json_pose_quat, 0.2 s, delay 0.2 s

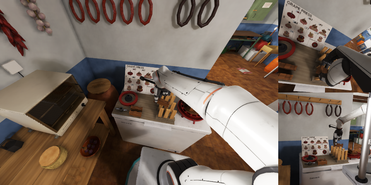R 488 130 1103, -12 5 -99, 95 -29 -13, 22, tips 22 44 176, 34 87 178, 10 87 178, -14 61 80, -31 59 72. Base. Head 12 46. Camera 19 174 1636, 68 14 -72, 20 -98 0
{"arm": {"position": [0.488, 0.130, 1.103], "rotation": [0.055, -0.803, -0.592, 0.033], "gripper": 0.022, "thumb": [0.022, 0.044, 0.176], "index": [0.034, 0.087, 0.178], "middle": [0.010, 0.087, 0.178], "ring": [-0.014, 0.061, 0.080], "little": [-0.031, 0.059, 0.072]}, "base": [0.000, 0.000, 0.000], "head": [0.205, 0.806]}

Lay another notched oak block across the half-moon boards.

{"arm": {"position": [0.536, 0.014, 1.122], "rotation": [0.048, -0.905, -0.423, 0.022], "gripper": 0.007, "thumb": [0.025, 0.079, 0.163], "index": [0.031, 0.070, 0.171], "middle": [0.008, 0.069, 0.170], "ring": [-0.014, 0.061, 0.079], "little": [-0.030, 0.059, 0.073]}, "head": [0.204, 0.806]}
